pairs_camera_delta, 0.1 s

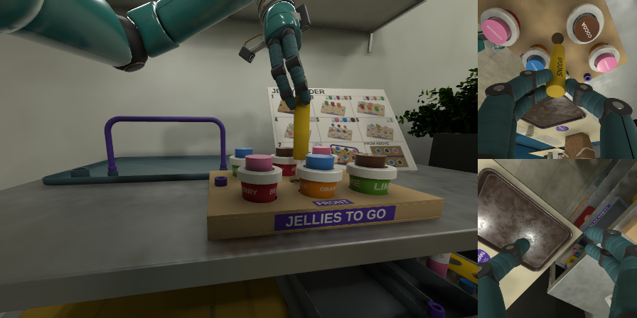R 373 -118 -17, 0 99 16, -74 -11 67, 67, tips 0 -43 145, 12 42 146, -12 42 147. L 102 -101 288, 25 97 -1, 54 -13 83, 14, tips 0 16 145, 12 -14 146, -12 -17 147. Base. Head 43 9. Camera 121, 0 -99 -16

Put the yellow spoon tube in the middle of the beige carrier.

R: position x=-1 y=+0 z=+0 rotation rx=+0.1 ry=+0.0 rz=+0.0 grip=+1 thumb thumb_x=+0 thumb_y=+0 thumb_z=+0 index index_x=+0 index_y=+0 index_z=+0 middle middle_x=+0 middle_y=+1 middle_z=+0 | L: position x=+0 y=+11 z=+2 rotation rx=+0.3 ry=+0.0 rz=+0.1 grip=-14 thumb thumb_x=+0 thumb_y=-21 thumb_z=-11 index index_x=+0 index_y=+16 index_z=-7 middle middle_x=+0 middle_y=+20 middle_z=-9 | base forward=+0 left=+0 turn_left=+0.0
